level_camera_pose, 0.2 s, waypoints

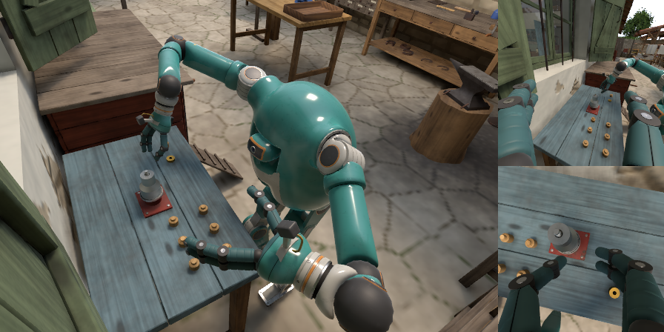R -294 673 775, -30 90 -31, -71 0 70, 42, tips 0 -30 146, 12 29 147, -12 30 146. L -14 400 301, -78 7 62, 62 -2 78, 126, tips 0 75 145, 12 -74 147, -12 -74 147. Base. Camera 852, 4 68 73, 100 -6 0
R427668444470590469429500570042t500500500i500500500m500500500 L496600325422507562562498578126t500500500i500500500m500500500 B500500500

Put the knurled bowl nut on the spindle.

R427678458480596479429501570041t500501500i500499500m500499500
